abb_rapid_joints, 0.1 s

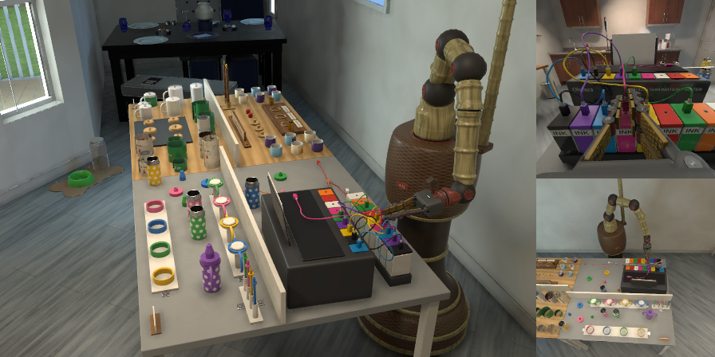R joints -48 23 62 79 -104 76 -16, 594 237 165, 90 -41 -17, -41 -91 2, 11. Torso joints 287. Base. Camera 1839 1162 1102, -55 -69 -47, -78 63 -1
MoveAbsJ [-48.0,22.8,62.4,78.7,-104.1,75.8,-16.4], vmax, fine, tool0;
g_MoveTo 11.3;
Set_torso [287.5];
Set_base [0.0,0.0,0.0];

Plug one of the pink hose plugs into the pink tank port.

MoveAbsJ [-47.9,23.2,62.4,78.5,-104.1,75.1,-16.2], vmax, fine, tool0;
g_MoveTo 0.5;
Set_base [0.1,0.1,0.0];
